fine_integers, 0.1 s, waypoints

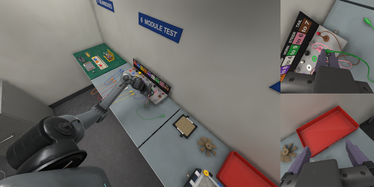R 454 -430 225, 68 -30 -67, -41 -91 0, 94. L 578 348 156, 59 -20 -78, -79 -35 -50, 11. Base. Head 50 55. Camera 206 56 799, 37 45 -82, 77 -64 0
45351,-43040,22475,26660,-5640,11821,9400,57824,34784,15630,-22464,16654,-9283,1140,0,0,0,8808,9556

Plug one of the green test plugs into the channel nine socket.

45368,-43095,22545,26788,-5524,11709,9400,57906,36087,15815,-24659,14644,-9219,0,-8,3,-8,8711,9567
